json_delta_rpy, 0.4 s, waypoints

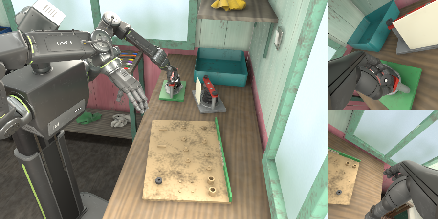R 424 8 416, 0 0 -100, 100 0 0, 81, tips 13 -10 103, 18 89 104, 3 90 105, -11 90 102, -24 88 86. L 248 665 126, 0 0 -100, -27 -96 0, 19, tips 13 -22 104, 21 -54 105, 5 -54 105, -8 -34 50, -17 -34 45. Base. Camera 836 -567 883, -38 73 -57, 89 46 0

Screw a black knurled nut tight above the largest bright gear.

{"right": {"position": {"x": 0.0, "y": 0.2, "z": 0.0}}, "left": {"position": {"x": -0.5, "y": 1.7, "z": 0.9}, "rotation": {"roll": 0.2, "pitch": -0.3, "yaw": -18.1}, "grip": 0.05, "thumb": {"thumb_x": 5.0, "thumb_y": -37.0, "thumb_z": -19.0}, "index": {"index_x": -3.3, "index_y": 16.5, "index_z": -6.3}, "middle": {"middle_x": -0.4, "middle_y": 17.5, "middle_z": -8.5}, "ring": {"ring_x": 0.0, "ring_y": -1.0, "ring_z": -1.9}, "little": {"little_x": -0.2, "little_y": -0.4, "little_z": -2.0}}, "base": {"forward": -0.1, "left": 0.2, "turn_left": 0.0}}
